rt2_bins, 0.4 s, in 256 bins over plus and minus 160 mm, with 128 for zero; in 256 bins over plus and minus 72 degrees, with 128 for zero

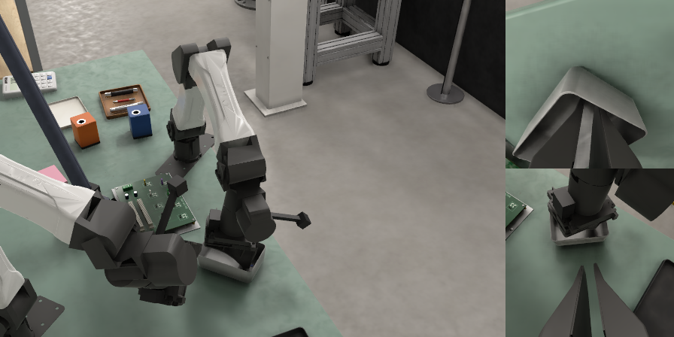R 323 -99 173, 11 69 -72, 98 5 20, 10. L 354 37 17, -18 -10 -98, 44 -90 1, 12. Camera 720 -691 916, -34 70 -63, 90 44 0

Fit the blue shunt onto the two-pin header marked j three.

0 128 128 128 128 128 128 220 128 128 128 128 128 128 237
